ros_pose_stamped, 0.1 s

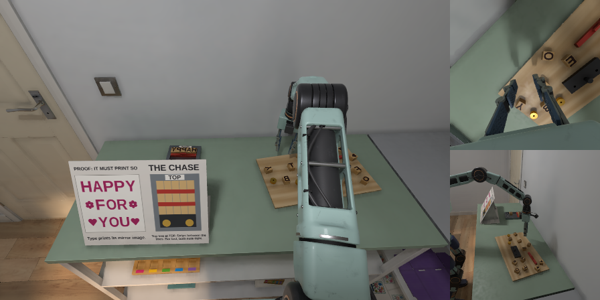R 687 -149 887, 4 -2 -100, -39 -92 0, 42. Base. Camera 1 133 1567, 71 -2 -71, -3 -100 0
pose: {position: {x: 0.6873, y: -0.1489, z: 0.8872}, orientation: {x: 0.980, y: -0.199, z: 0.021, w: 0.004}}
gripper: {position: 0.0424}
base: {forward: 0.0000, left: 0.0000, turn_left: 0.000}

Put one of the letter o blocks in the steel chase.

pose: {position: {x: 0.6934, y: -0.2046, z: 0.8829}, orientation: {x: 0.948, y: -0.317, z: 0.029, w: 0.002}}
